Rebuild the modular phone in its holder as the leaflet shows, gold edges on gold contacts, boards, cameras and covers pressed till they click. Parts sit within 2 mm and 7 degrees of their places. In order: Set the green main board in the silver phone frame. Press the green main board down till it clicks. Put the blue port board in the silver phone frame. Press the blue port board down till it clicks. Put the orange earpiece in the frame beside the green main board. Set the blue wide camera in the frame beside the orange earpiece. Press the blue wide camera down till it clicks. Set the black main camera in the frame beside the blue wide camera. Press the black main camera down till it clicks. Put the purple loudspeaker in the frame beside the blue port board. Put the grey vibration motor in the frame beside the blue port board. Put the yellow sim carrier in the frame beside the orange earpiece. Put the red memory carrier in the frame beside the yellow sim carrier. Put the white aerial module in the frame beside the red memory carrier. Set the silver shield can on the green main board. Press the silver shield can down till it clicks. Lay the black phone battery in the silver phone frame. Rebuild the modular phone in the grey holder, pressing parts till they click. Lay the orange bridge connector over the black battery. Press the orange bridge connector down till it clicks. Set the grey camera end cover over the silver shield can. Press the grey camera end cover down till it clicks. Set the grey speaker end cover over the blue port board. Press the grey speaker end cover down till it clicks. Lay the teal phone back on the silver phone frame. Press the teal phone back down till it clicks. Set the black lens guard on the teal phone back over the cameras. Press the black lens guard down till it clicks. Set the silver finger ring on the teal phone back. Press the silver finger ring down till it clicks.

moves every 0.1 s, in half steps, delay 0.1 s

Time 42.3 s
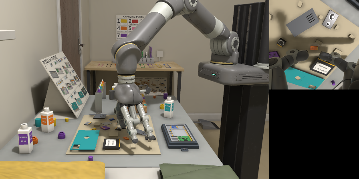C514 R494593478501600499547498412025t500475658i530624658m500523660r470625657e550475543

hold
R500514500500502500500
R501526498
R501530498
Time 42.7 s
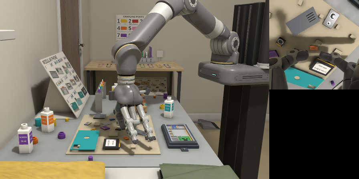C514 R494594477501600499548498412025t500475658i530624658m500523660r470625657e550476542

R502524501
R501516503
R500510500
R500506500
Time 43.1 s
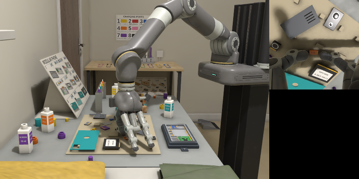C514 R494600477501600499547499412025t500475658i530624658m500523660r470625657e549479541

hold
hold
hold
R500500500t500505500m500495500
hold
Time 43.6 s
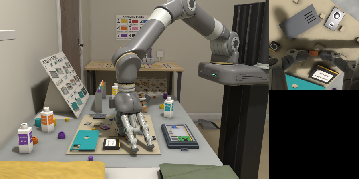C514 R494601477501600499547498412025t500475658i530624658m500523660r470625657e549479541

Rt500505500m500495500
Rt500504500m500495500
Rm500495500
Rt500499500m500498499r500498501
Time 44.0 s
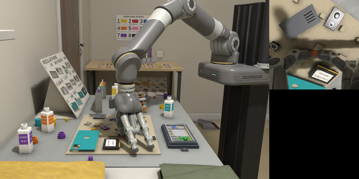C514 R494601477501600499547498412016t500479658i530624658m500518661r470625657e549479541

R500500500i500499501r500497503
R500496500t500499499i500498502r500495504
R500490500t500501499m500498499
R500484500t500502499i500498502
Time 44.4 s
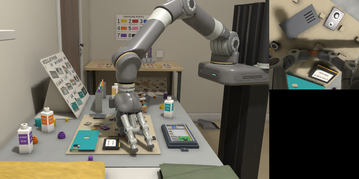C514 R494600477501600499547498412016t500478658i530622659m500517660r470620661e549479541

R499478502r500498502
R499472502
R500476500
Rr500499500
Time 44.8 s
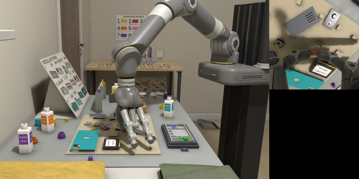C514 R494594477501600498547498412015t500478658i530621660m500517660r470619662e550476542

R500498500
R500500500
hold
R511496500500492500500
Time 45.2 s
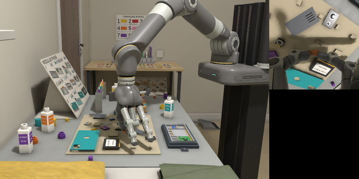C514 R494594477501600499547498412015t500478658i530621660m500517660r470618662e550476542

R533490499502476501500
R564488499501454503500
R597492498503432503500
R616496500503418503500
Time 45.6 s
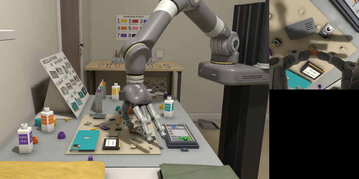C514 R504593477500600499568500427015t500478658i530621660m500517660r470618662e553471543

R623498499503414503500
R614502499503420503500
R598504499503430503500
R574508500501448503500
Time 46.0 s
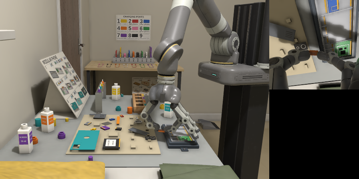C514 R529593477496600500598504481015t500478658i530621660m500517660r470618662e561460545

R546514500500470500500
R522514501500486500500
R506508501
hold
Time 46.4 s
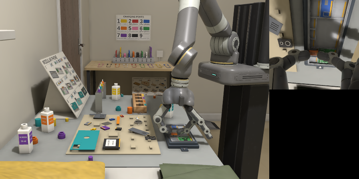C514 R538595476495600499600505503015t500478658i530621660m500517660r470618662e564458545

hold
hold
R500504500
R500508500
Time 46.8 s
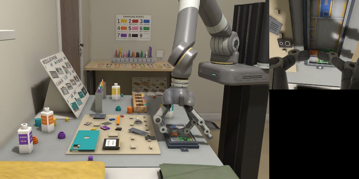C514 R538595476495600499600505502015t500478658i530621660m500517660r470618662e564458545

R500508500
R500504500500498500500
R499502502
hold
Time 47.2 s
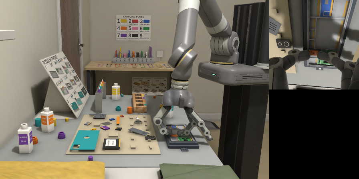C514 R538597476495600499600505503015t500478658i530621660m500517660r470618662e563459544

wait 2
Rt500501500m500499500
Rt500499500m500499500
Rt500498500m500502500
Rt500497500m500503500
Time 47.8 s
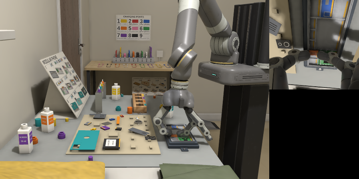C514 R538597476495600499600505503016t500478658i530621660m500517660r470618662e563459544

Rt500498500i500501499m500504500r500502499
Ri500502498r500504497
Ri500503497r500505496
hold
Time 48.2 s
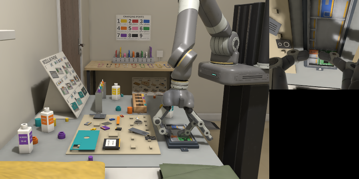C514 R538597476495600499600505503021t500476658i530622660m500521660r470620661e563459544

R500498500r500503498
R500496500i500501499
R500490500
R500484500
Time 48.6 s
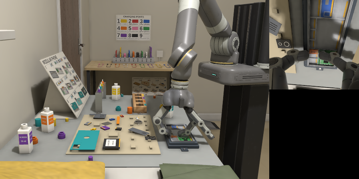C514 R538596476495600499600505503022t500476658i530624657m500521660r470625657e563459544

R500480500
R500478500
R500482500t500501500
hold
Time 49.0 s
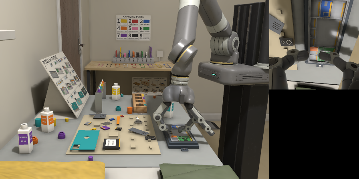C514 R538592476495600499600505503022t500476658i530624657m500521660r470625657e564457546

R500498500
hold
hold
R488494512500508500500t500501500m500498499
R471490527500516500500t500505498i500496503m500492496r500498502
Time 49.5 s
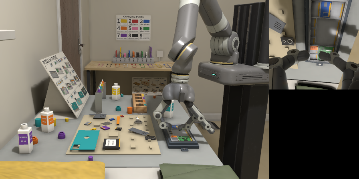C514 R538591476495600499600505502021t500477658i530624657m500521660r470625657e564456547

R445492546501526498500t500501499i500501500m500498499r500500499
R426498564500536496500t500505498i500497503m500492497r500498502
R413500574498542495500t500501501i500503498m500501502r500501499
R410500576498546495500t500502499i500499501m500496499r500502498e471500536
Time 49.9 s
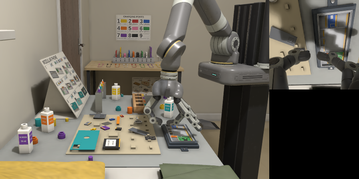C514 R527590486496600500599504484014t500479657i530623658m500516658r470622660e561455552

R409502578500546496500t500500501i500502498m500503502r500503497
R409502578500546496500i500501499r500503497
R408504580498546495500r500505496
R408504580497546497500
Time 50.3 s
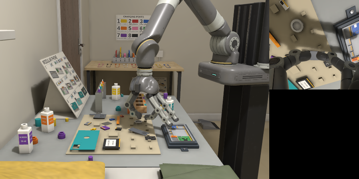C514 R505590505501600500585499447013t500481657i530624657m500516659r470621660e552456562

R412504577497544497500r500503497
R416504572496540498500
R426506564498536499500
R441506551498530499500
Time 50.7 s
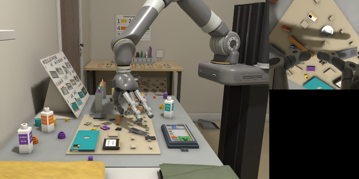C514 R486591522502600497563496422013t500480658i530625657m500517660r470625657e545460570

R458508536498522499500
R471506527500514500500
R486504511
R497502503
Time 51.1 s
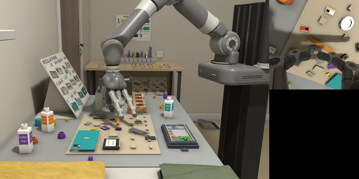C514 R478593529503600496551495414013t500480658i530625657m500517660r470625657e543462573

R500500500500500500500
hold
R500502500
R503516499
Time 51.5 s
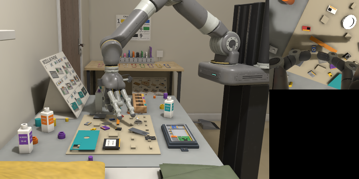C514 R478593530503600496551495414013t500480658i530625657m500517660r470625657e542463573

R503528499
R501530498
R500524500
R500516500
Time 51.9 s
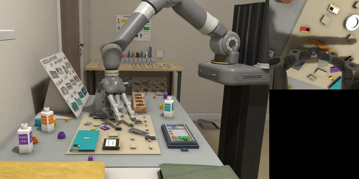C514 R478598529503600496550495414013t500480658i530625657m500517660r470625657e541465572

R500510500
R500506500
hold
hold
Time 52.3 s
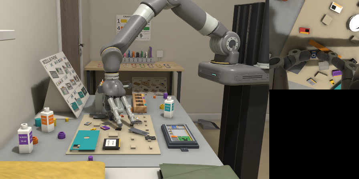C514 R478600529503600496551495414013t500480658i530625657m500517660r470625657e540467572

hold
Rt500505500m500495500
hold
Rt500505500
Rt500504500m500495500
Rt500501500m500499500
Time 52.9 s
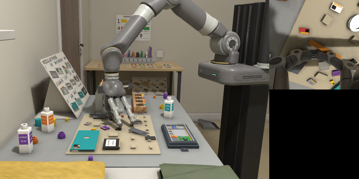C514 R478600529503600496551495414005t500485658i530625657m500513660r470625657e540467572

Rt500499499i500498502r500498502
R500500500i500496503r500496504
R500498500t500501499m500497499r500495504
R500490500i500497502m500498499
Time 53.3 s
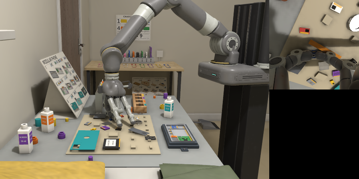C514 R478600529503600496551495414005t500484657i530621660m500512660r470622660e540467572

R500484500i500497502r500499501
R500478500r500498501
R500472500i500498502
R500474500r500498501
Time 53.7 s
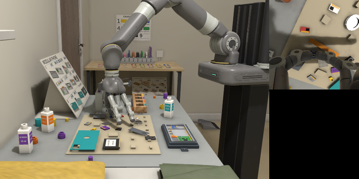C514 R478596529503600496551495414005t500484658i530619661m500512660r470619662e541465572

hold
R500498500
hold
hold
R517494486500504500500
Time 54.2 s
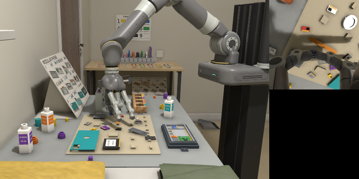C514 R478594529503600496551495414005t500484658i530618662m500512660r470618662e542463573

R536490468500508500500
R558490447502514501500
R576496431502518501500
R587496420502520501500
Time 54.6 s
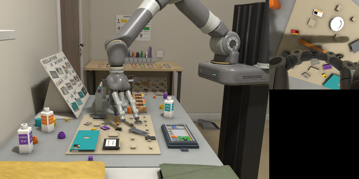C514 R485593523502600496545495411005t500484658i530618662m500512660r470618662e546460569

R591498417502520501500
R591498415502520501500e553484443
R593500416500520500500e554490441
R593500416500522500500e553492444
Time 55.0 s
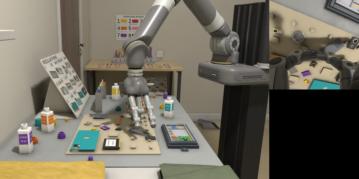C514 R504592504501600497531497405005t500484658i530618662m500512660r470618662e556456557

R591500417502522501500
R591504417503520499500
R586506422501518498500
R575506432500516500500
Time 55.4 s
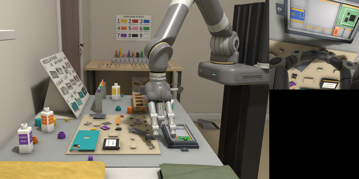C514 R524592486500600498514498401005t500484658i530618662m500512660r470618662e568455544

R561506446500514500500
R540512463500510500500
R521516481
R508510492
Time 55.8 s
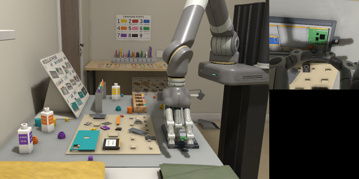C514 R538595473500600499503499400005t500484658i530618662m500512660r470618662e575458535

R503502499498500499500
hold
R500500500
hold
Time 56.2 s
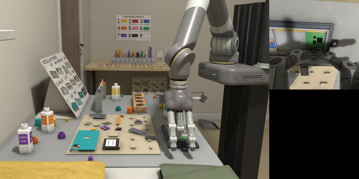C514 R539596472500600498503498400005t500484658i530618662m500512660r470618662e575458535

R500504500
R499506502
R499506502
R500504500
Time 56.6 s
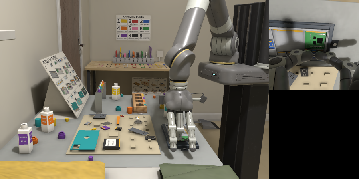C514 R539597472500600498503498400005t500484658i530618662m500512660r470618662e575459535

R500502500
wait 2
Rt500501500m500499500
Rt500499500m500499500
Rt500498500m500502500
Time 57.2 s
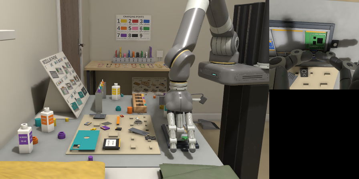C514 R539597472500600498503498400005t500484658i530618662m500512660r470618662e574459535

Rt500497500m500503500
Ri500502499m500505500r500502499
Ri500504497r500504497
Ri500505496r500505496
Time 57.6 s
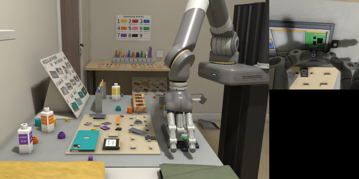C514 R539597472500600498503498400009t500482658i530619662m500515660r470619662e574459535

hold
Ri500503497
R500496500r500502499
R500490500
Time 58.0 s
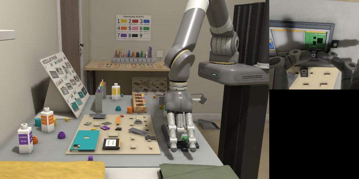C514 R539597472500600498503498400012t500481658i530623658m500517660r470623658e574459535

R500484500i500503497
R500486500i500504496
Rr500502498
hold
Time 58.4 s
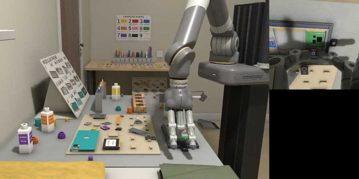C514 R539595472500600498503498400012t500481658i530622660m500517660r470623659e575458536

Ri500503497
hold
R499498493t500492500m500508500
R499496478496500500500t500488501m500511500
R498500469491500500500i500503497
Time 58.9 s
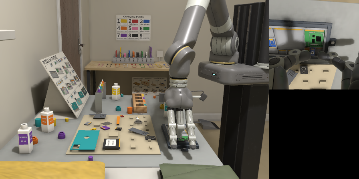C514 R539594471500600497503497400019t500478658i530621660m500520660r470623659e575458536

R498504471489500500500t500494500
R496508479
R498510490i500503497
R501516498
